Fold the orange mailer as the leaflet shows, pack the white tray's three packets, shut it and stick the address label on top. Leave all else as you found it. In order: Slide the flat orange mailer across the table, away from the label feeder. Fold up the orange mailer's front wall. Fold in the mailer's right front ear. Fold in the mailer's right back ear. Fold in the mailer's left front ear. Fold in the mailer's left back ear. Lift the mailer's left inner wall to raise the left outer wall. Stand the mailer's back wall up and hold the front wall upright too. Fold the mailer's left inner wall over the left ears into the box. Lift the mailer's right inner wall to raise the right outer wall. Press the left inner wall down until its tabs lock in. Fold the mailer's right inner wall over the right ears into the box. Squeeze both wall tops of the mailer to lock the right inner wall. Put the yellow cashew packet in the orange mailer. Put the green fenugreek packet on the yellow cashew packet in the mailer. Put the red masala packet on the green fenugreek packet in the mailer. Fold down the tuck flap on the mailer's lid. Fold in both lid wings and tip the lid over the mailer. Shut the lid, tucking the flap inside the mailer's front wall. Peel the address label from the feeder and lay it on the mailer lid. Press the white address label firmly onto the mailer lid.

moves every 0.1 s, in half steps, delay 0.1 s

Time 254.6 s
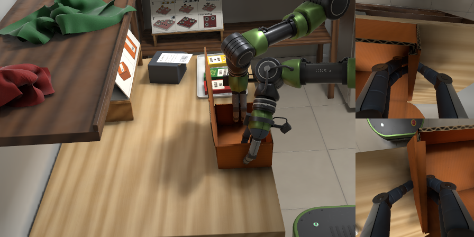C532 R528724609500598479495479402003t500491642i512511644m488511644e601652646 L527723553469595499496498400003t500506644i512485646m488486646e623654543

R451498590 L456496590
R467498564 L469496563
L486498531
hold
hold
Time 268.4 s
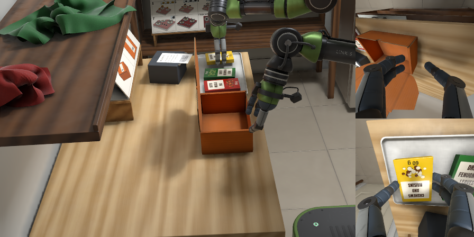C532 R522719714499600507505507400065t500459645i512541647m488541647e603652662 L535698558468588535486532406040t500529646i512472647m488472647e640651542

R501452498
R501474498
hold
hold
hold
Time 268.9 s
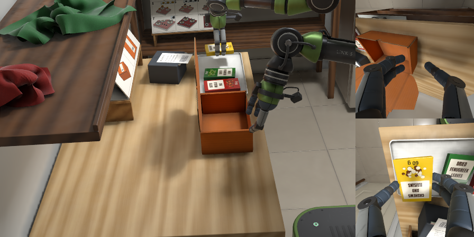C532 R522713714499600507505507400065t500459645i512541647m488541647e604652661 L535698557468588535486532406040t500529646i512472647m488472647e640651542

R511474455500506500500
R518452411500508500500
R521444375500508500500
R518454364500508500500
R512466358
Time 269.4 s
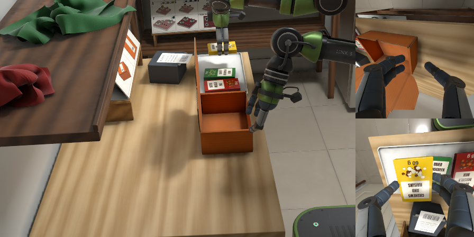C532 R525705695500600507500507400065t500459645i512541647m488541647e610653657 L535698557468588535486532406040t500529646i512472647m488472647e640651542

R507476355500504500500
R504482353498504499500
R502484352
R500484351
R500486351499500502500
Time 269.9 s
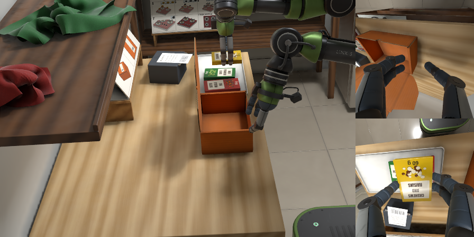C532 R526701663500600507498507400065t500459645i512541647m488541647e611653654 L535698557468588535486532406040t500529646i512472647m488472647e640651542

R498490352498494508500
R495494353495488516500
R489496354491484518500
R487500355490484517500
R482502354490486513500
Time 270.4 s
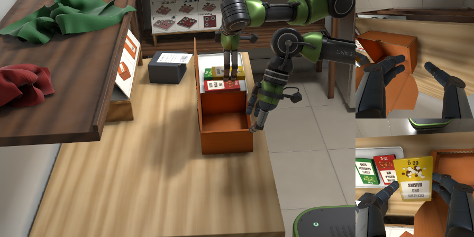C532 R524700630490599504505505400065t500459645i512541647m488541647e607653649 L535698557468588535486532406040t500529646i512472647m488472647e640651542

R480506358489490510500
R479518371491496504500
R481534391493502496500
R481556419500510488500
R482572445506516482500
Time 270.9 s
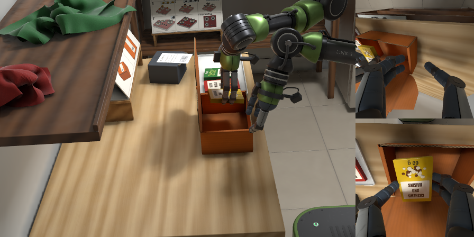C532 R519706603489599500507501400065t500459645i512541647m488541647e596649638 L535698557468588535486532406040t500529646i512472647m488472647e640651542

R486574466510518480500
R489566479510516483500
R493554491507510488500
R497546498503506495500
R496542502
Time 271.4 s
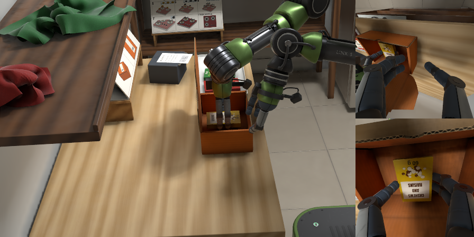C532 R517721598501600507497507400065t500459645i512541647m488541647e582641627 L535698557469588535486532406040t500529646i512472647m488472647e640651541

R496538502
R499526502
hold
hold
hold
Rt500507499i500494499m500495499
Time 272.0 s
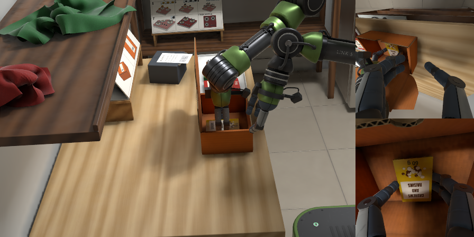C532 R516726598500600507496507400065t500459645i512541647m488541647e579639625 L535698557468588535486532406040t500529646i512472647m488472647e640651542

Rt500502500i500498500m500498500
Rt500499500i500501500m500501500
Rt500498500i500502500m500502500
Rt500498500i500504500m500504500
Rt500497500i500506500m500506500
Rt500497500
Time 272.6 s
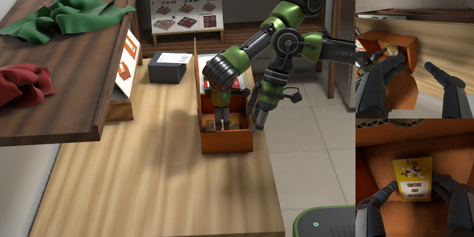C532 R516726598500600507496507400070t500455645i512543646m488542646e580639625 L535698557468588535486532406040t500529646i512472647m488472647e640651542

Ri500506500m500506500
Ri500505501
Ri500505501m500505501
Rt500497500i500508500m500507500
Rm500506500
Ri500508500
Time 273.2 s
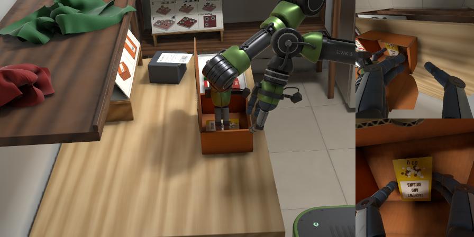C532 R516726598500600506496506400079t500452645i512548647m488549647e580639625 L535698557468588535486532406040t500529646i512472647m488472647e640651542

Ri500506500m500504500
R503496502i500505500
R505470503m500502500
R508440507501498503500m500499500
R509418512492492509500i500497500m500497500
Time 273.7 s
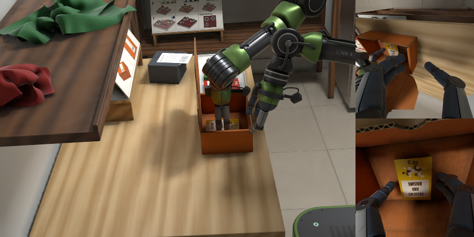C532 R516721598500600507496507400086t500450645i512554647m488553647e582641627 L535698557469588535486532406040t500529646i512472647m488472647e640651542

R515410525485488514500t500502500m500496500
R515408553479486515500i500495500m500495500
R514414583478490513500i500495500
R512438612487496506500t500503500i500498500m500498500
R513464631498502499500t500500501i500497500m500499500
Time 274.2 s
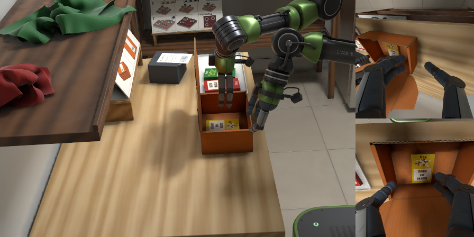C532 R518703611491599493504493400079t500452645i512549647m488548647e598650642 L535698557468588535486532406040t500529646i512472647m488472647e640651542

R511484642507506492500
R510492643511510490500t500499500
R510498643510512487500
R508504642508514486500
R507512644505512491500
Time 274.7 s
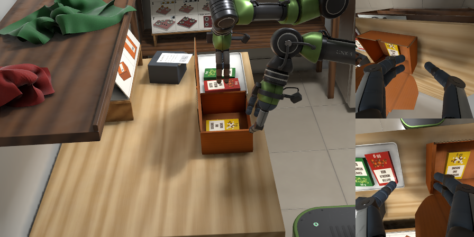C532 R520701643498600498497498400078t500452645i512547647m488547647e603652650 L535698557468588535486532406040t500529646i512472647m488472647e640651542

R505520643505510496500
R505524643503508499500
R504528642503506499500
R504530642502506501500
R504530633502506501500
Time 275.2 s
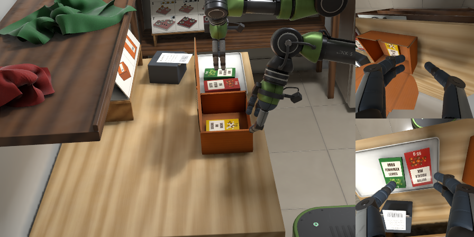C532 R520707675500600499490499400078t500452645i512547647m488547647e605653656 L535698557468588535486532406040t500529646i512472647m488472647e640651542

R503520593
R503510546
hold
hold
hold
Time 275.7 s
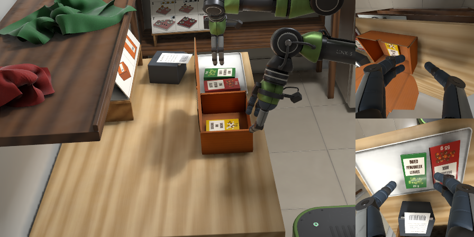C532 R521709686500600500488500401078t500452645i512547647m488547647e604653658 L535698557468588535486532406040t500529646i512472647m488472647e640651542

R501498498
hold
R500512500
R501534503
R501552503
R502556501
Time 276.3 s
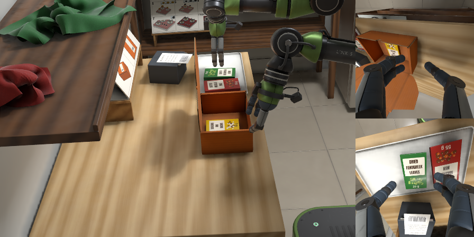C532 R520713687500600500488500401078t500452645i512547647m488547647e604653658 L535698557468588535486532406040t500529646i512472647m488472647e640651542

R500550500
R500542500
R502538501
R503536499
R503528499
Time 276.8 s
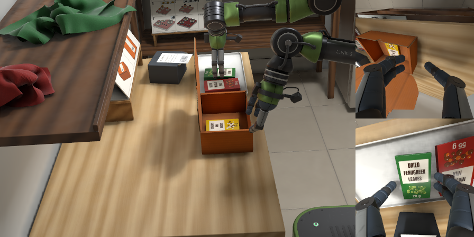C532 R520724687500600500488500401078t500452645i512547647m488547647e602652658 L535698557468588535486532406040t500529646i512472647m488472647e640651542

R503516499
hold
hold
Rt500501500i500499500m500499500
Rt500505500i500496500m500496500
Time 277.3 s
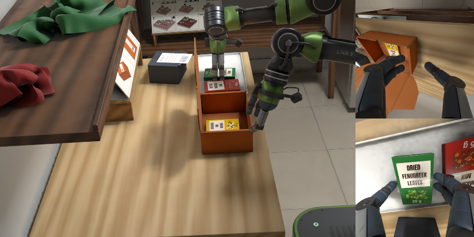C532 R520726687500600499488499401078t500452645i512547646m488547646e602652658 L535698557468588535486532406040t500529646i512472647m488472647e640651542

Rt500509500i500493500m500493500
Rt500510499i500492500m500492500
Rt500510499i500491500m500491500
Rt500505500
Rt500505500i500492500
